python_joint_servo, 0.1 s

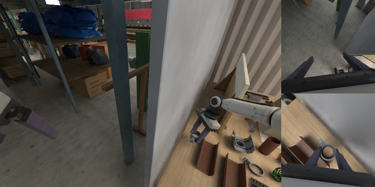R joints 77 46 -101 53 108 -67 -84, 554 -383 72, 1 21 -98, 100 -7 -1, 57. L joints 145 69 -118 131 -78 86 -122, 388 279 391, 34 0 -94, 0 -100 0, 128. Torso joints 387. Base. Camera 159 -10 657, 83 -9 -54, -11 -99 0
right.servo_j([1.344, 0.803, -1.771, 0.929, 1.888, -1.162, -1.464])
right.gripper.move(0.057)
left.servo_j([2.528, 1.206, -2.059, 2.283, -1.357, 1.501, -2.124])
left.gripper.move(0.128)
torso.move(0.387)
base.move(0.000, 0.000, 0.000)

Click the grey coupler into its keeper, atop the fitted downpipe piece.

right.servo_j([1.508, 0.925, -1.846, 1.170, 1.831, -1.195, -1.050])
right.gripper.move(0.047)
